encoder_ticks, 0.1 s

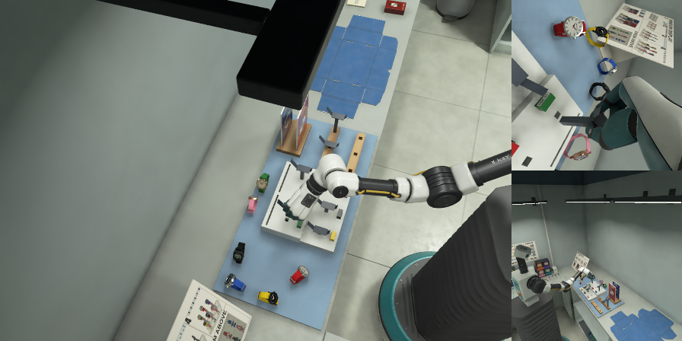R joints 49 -9 58 14 -67 -82, 707 -106 150, 51 -25 -82, 31 95 -10, 2, tips 15 34 124, 16 56 125, 7 45 62, -10 43 56, -22 42 51. Torso joints 450. Base. Camera 696 453 1397, 9 -49 -87, -100 -7 -7
2605,1946,2705,2205,1286,1120,2,15,34,124,16,56,125,7,45,62,-10,43,56,-22,42,51,450,0,0,2048

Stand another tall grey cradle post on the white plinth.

2607,1941,2681,2203,1317,1115,0,16,45,121,18,44,121,7,45,62,-10,43,56,-21,42,51,450,0,0,2048
